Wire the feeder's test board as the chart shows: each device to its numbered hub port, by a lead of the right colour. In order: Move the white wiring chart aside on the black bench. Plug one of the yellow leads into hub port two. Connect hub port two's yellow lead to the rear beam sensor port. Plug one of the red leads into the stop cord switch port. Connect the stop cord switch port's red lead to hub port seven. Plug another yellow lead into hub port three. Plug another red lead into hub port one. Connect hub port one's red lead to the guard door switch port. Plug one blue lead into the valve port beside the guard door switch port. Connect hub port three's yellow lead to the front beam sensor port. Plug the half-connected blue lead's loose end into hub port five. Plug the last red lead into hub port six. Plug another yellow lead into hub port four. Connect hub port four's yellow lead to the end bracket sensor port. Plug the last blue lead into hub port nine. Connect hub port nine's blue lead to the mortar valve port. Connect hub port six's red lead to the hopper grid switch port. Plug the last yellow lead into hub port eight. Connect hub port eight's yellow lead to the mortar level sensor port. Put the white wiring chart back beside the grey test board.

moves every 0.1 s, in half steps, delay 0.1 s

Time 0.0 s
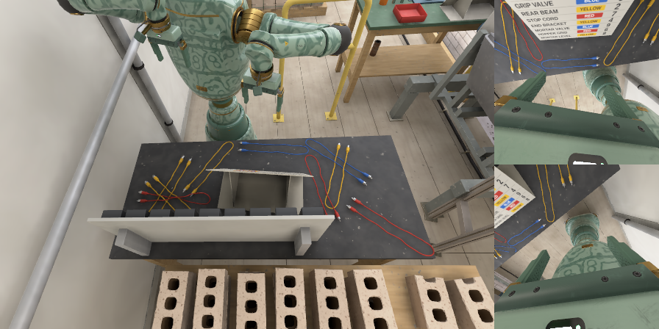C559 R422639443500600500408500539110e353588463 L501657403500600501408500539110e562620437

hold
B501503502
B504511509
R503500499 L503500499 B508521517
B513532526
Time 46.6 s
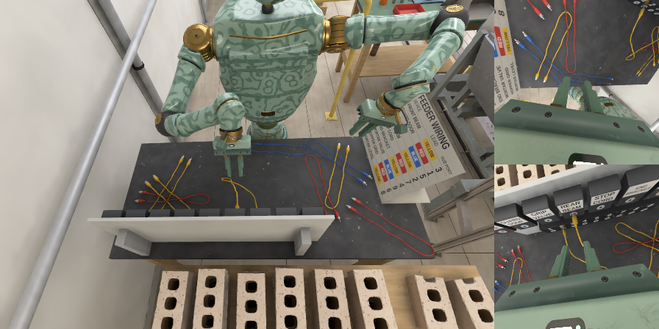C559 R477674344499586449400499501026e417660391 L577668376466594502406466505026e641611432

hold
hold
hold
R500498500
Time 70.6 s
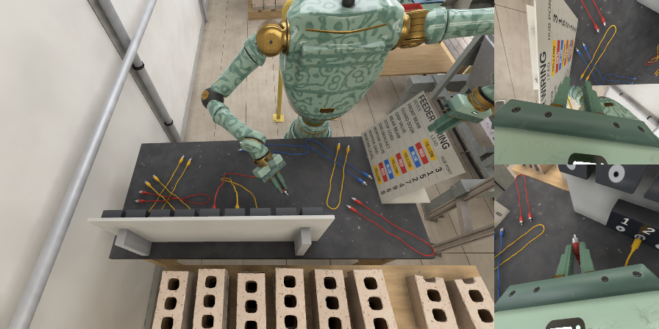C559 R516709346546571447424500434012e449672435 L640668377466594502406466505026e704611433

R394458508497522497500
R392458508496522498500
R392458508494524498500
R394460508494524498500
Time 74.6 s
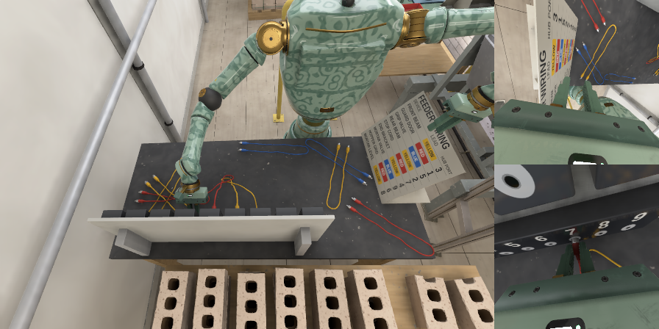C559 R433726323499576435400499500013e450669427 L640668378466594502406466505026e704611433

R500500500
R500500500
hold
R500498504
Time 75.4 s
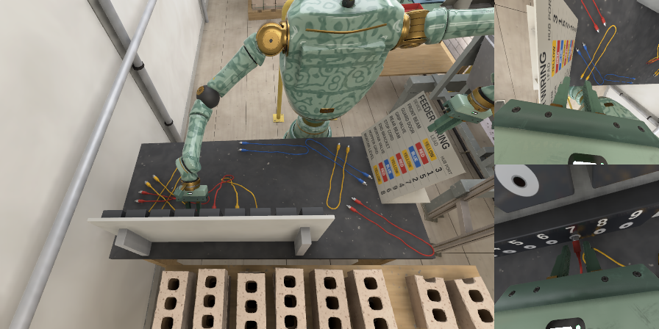C559 R433724325499575434400500501026e448668430 L640668377466594502406466505026e704611433

R503456569500496500500
R508450578500492500506
R521438568502482501500
R537428551504468500500
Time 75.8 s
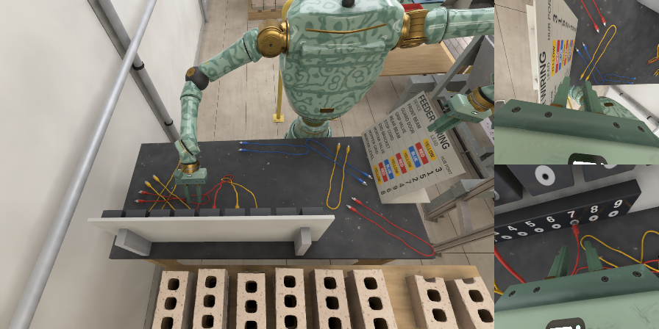C559 R434714340501575434400499498032e438657444 L640668377466594502406466505026e704611433

R552416531506454501500
R561408516508444501500
R567414512510440502500
R572426516508442501500
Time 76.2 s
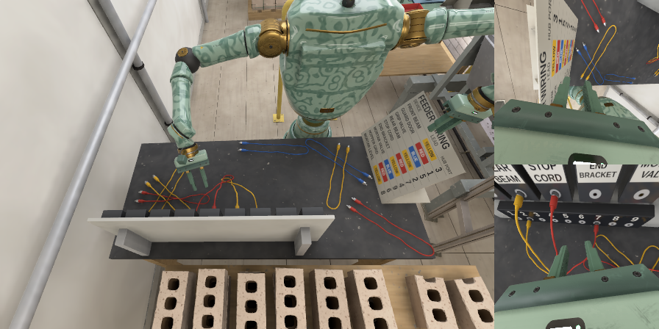C559 R444697345520579442406499466032e433640449 L641668377466594502406466505026e704611433

R580454526506448502500
R587488536506458502500
R592516544506464502500
R594532550506468502500
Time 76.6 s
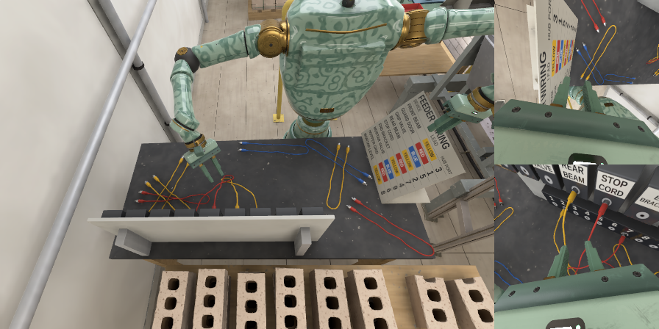C559 R459690350535581454421499438032e433639447 L640668377466594502406466505026e704611433

R596538550503470503500
R597538553503470503500
R597538553504470502500
R597540553504470502500
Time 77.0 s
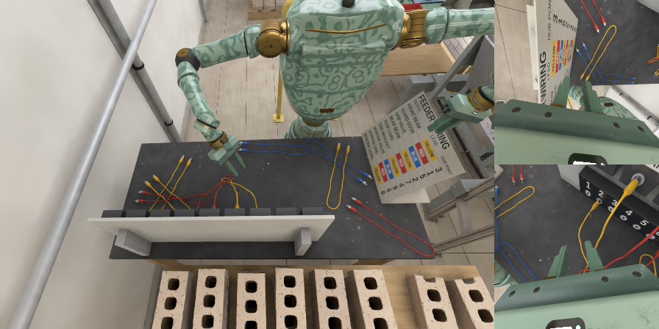C559 R479697360542583464437499423032e433640448 L640668377466594502406466505026e704611433

R596540550503470503500
R595538552503472503500
R595538552503472503500
R595538552503470503500e527570483
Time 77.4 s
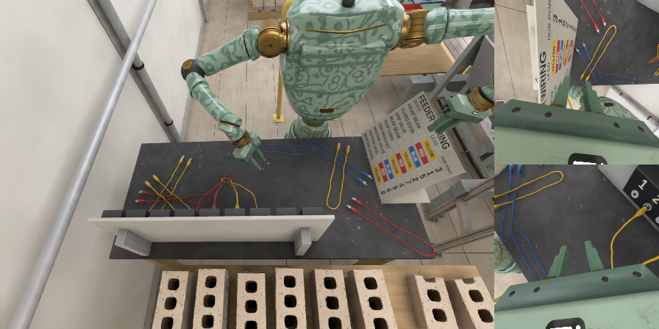C559 R501706373547585477457500410032e436650446 L640668377466594502406466505026e704611433

R596538550501470503500e535574480
R595538552501472503500e540572478
R595538552502472505500
R595538552502470505500
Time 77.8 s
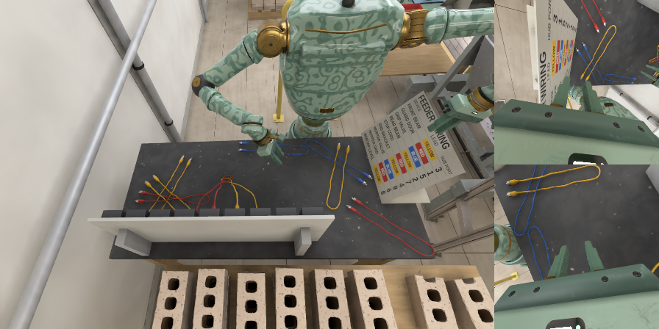C559 R519713382549586487474500403032e442665442 L640668377466594502406466505026e704611433

R594538550500470504500
R595538552501472503500
R596534550501468503500
R597530547500462500500e574558469
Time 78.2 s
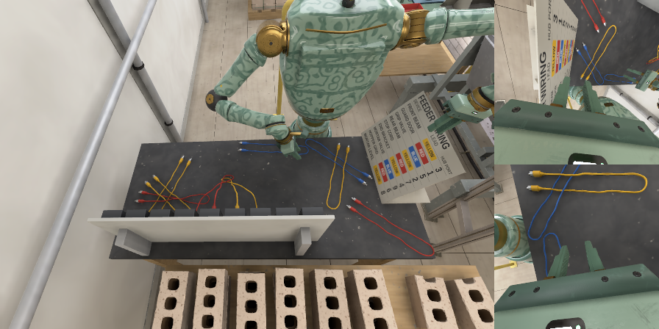C559 R541722394548588499498500400032e454679436 L640668377466594502406466505026e704611433

R601522539500452496500e580550461
R602514536502442490500e585540450
R605504530506434487500e593526436
R605500528508428486500e605518430
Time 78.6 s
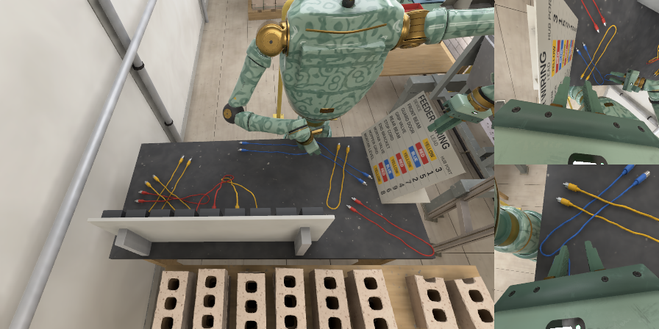C559 R563726403548586518535500406032e471690428 L640668377466594502406466505026e704611433

R608498527508426486500e616508428
R605500528510428487500e627498433
R602498527511430490500e636488439
R594498525512436492500e636478452
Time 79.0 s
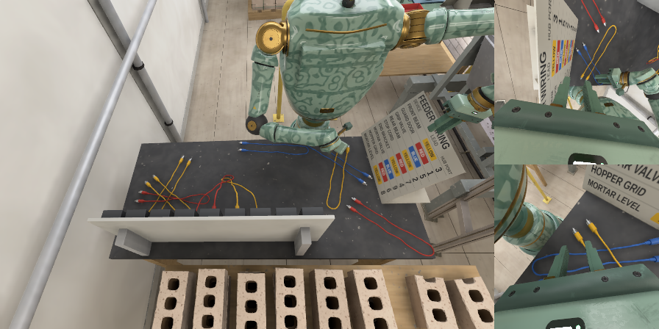C559 R585727408538579548578500438032e495692413 L640668377466594502406466505026e704611433

R573498518509450493500
R547498512506468496500
R521500507501486498500
hold
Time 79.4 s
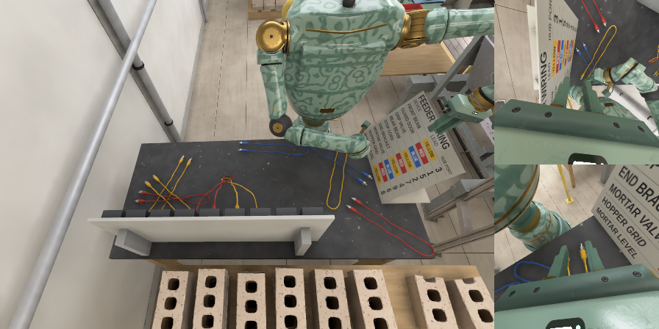C559 R599726412522574563594500467032e518687405 L641668377466594502406466505026e704611433

R500500500500500500500
hold
hold
hold
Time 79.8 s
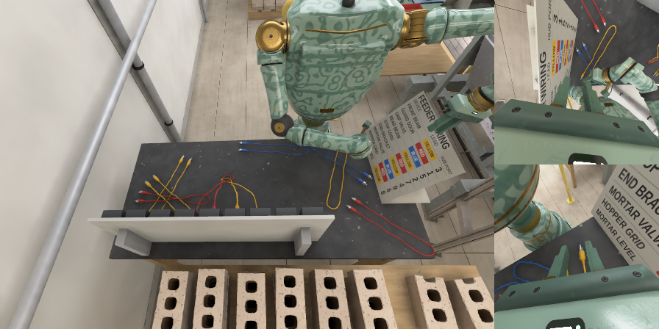C559 R599727412522574563594500467032e520687405 L640668377466594502406466505026e704611433

R497500501
hold
hold
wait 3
R502514501
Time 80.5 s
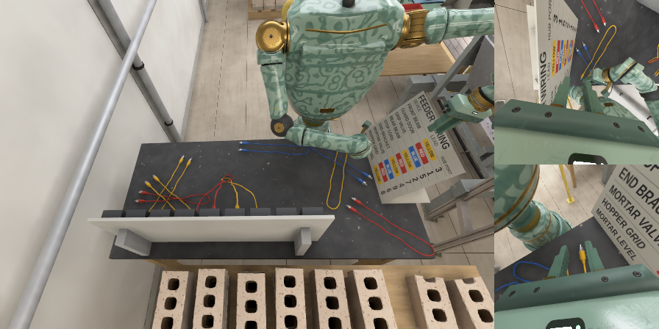C559 R599727412522574563594500467032e520687405 L641668377466594502406466505026e704611433

R503532499
R505546498
R505552498
R504550500
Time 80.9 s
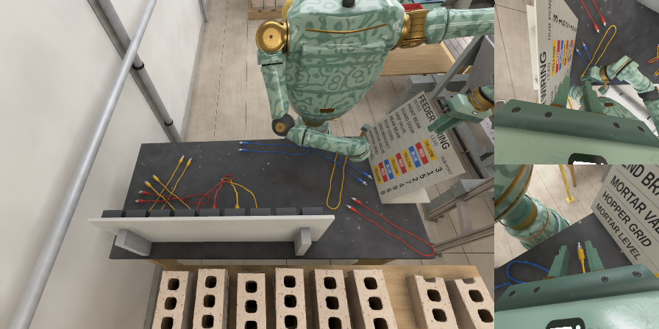C559 R599732412522574564594500467032e522688407 L641668377466594502406466505026e704611433

R500540500
R499528502
R500518500
R500510500
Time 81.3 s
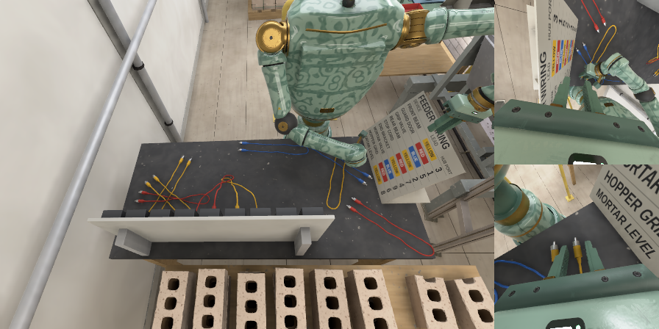C559 R600741412522574564594500467032e524690410 L641668377466594502406466505026e704611433

R500510500498500499468
hold
hold
R503500499500500500513
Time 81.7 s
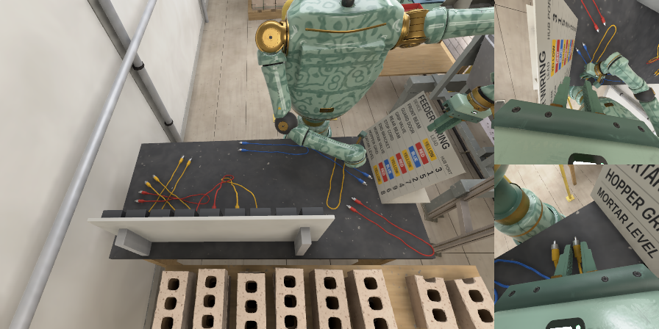C559 R599741412522574564595501467012e525690410 L640668377466594502406466505026e704611433

R502500501
hold
hold
hold
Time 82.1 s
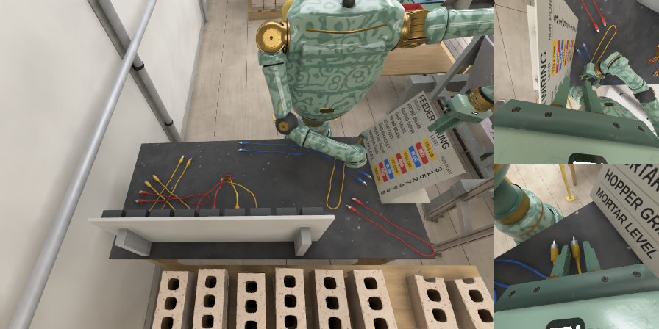C559 R600741411521573565595501468025e525690410 L641668377466594502406466505026e704611433

hold
R499500502500500500475
hold
hold
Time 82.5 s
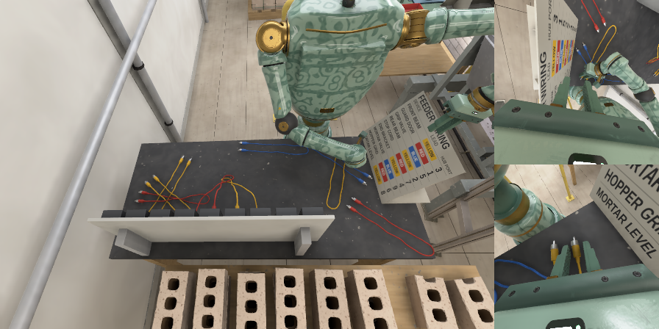C559 R600741411521574564595501468025e525690410 L641668377466594502406466505026e704611433

hold
hold
hold
R500488500
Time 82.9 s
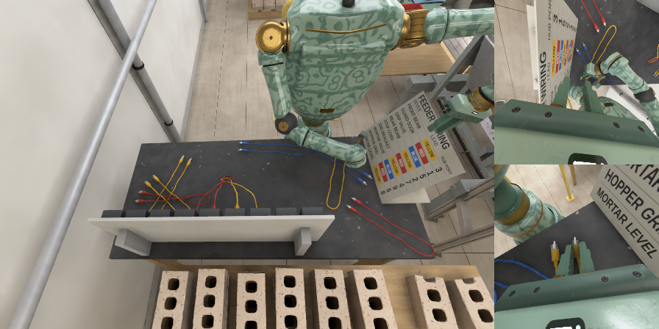C559 R599741411521573564595501468013e525690410 L640668377466594502406466505026e704611433

R500474500
R493458495497506501500
R483446488497516501500
R464444473495538502500
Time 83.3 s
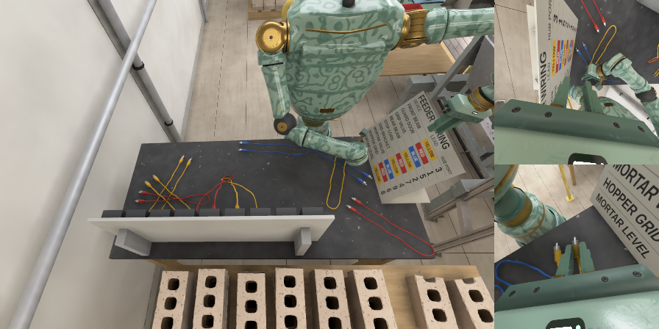C559 R599738411522574564594501467013e522689409 L641668377466594502406466505026e704611433

R442448457491558507500
R427454447489572510500e381504514
R421458440488580512500e383500523
R418460438490582513500e393492526
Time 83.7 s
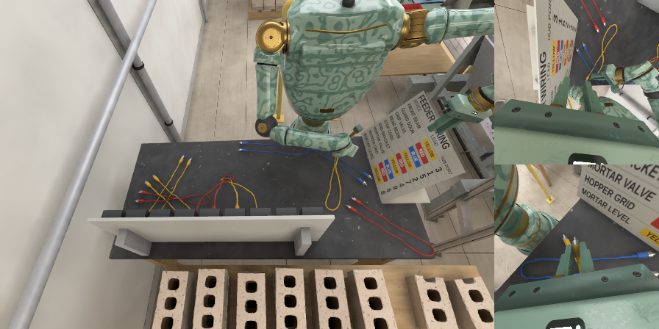C559 R589725403540580545575501433013e501689408 L640668377466594502406466505026e704611433

R414462437492582514500
R411466439495576511500
R404470439499572508500
R400476439500566504500
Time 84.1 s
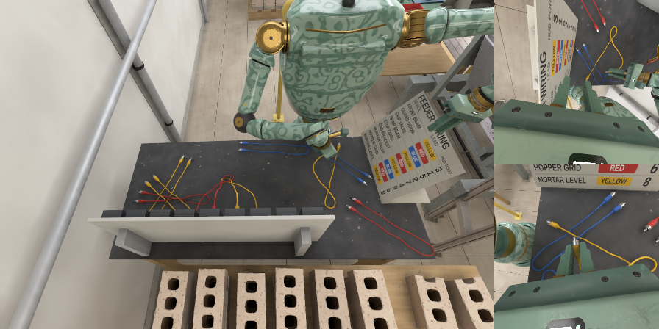C559 R571718390550586513526500403013e480686413 L641668377466594502406466505026e704611433

R398480438501560503500e427476538
R397480440499558502500
R397480442499558502500
R397480442499558502500
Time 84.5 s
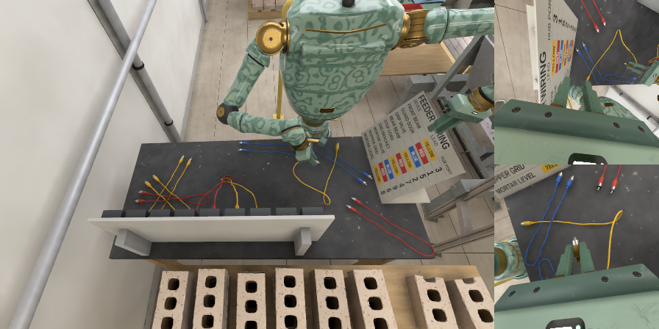C559 R550713377548587491480501402013e464681421 L640668377466594502406466505026e704611433

R395482441500558500500
R395482439500558500500
R397480442500558500500e466472522
R397480442499558502500e475476517
